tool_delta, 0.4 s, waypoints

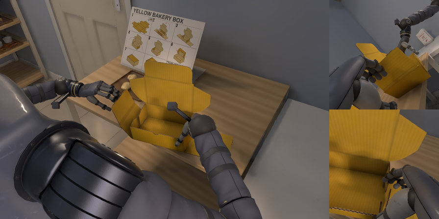R 41 656 615, -40 89 23, 51 1 86, 86, tips 15 -5 125, 22 93 126, 3 99 125, -12 91 121, -27 93 108. L -238 638 766, 76 64 -16, -59 77 25, 55, tips 15 -11 125, 21 -81 126, 4 -81 125, -12 -82 122, -26 -83 111. Base. Camera 1500, -3 66 75, 100 5 0

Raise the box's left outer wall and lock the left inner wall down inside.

R500500501501500500501t500500500i499502500m501497500r500500500l500501500 L506460512500500500491t500496500i500502500m500501500l499500498 B500500500
